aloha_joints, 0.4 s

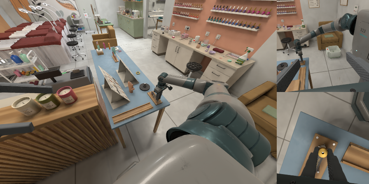R joints 18 68 -33 93 67 -78 13, 477 -574 61, 0 0 -100, -4 100 0, 23. L joints 55 35 -18 125 -54 82 -15, 399 76 576, -31 -88 -35, -95 29 10, 128. Torso joints 853. Base. Camera 119 -50 779, 55 -42 -72, -60 -80 0
[0.966, 0.609, -0.320, 2.178, -0.950, 1.438, -0.256, 1.00, 0.309, 1.179, -0.581, 1.618, 1.178, -1.357, 0.221, 0.18, 0.853, 0.000, 0.000, 0.000]

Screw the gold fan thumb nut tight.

[0.966, 0.609, -0.320, 2.178, -0.950, 1.438, -0.256, 1.00, 0.249, 1.130, -0.461, 1.613, 1.131, -1.423, 1.193, 0.14, 0.853, 0.000, 0.000, 0.000]
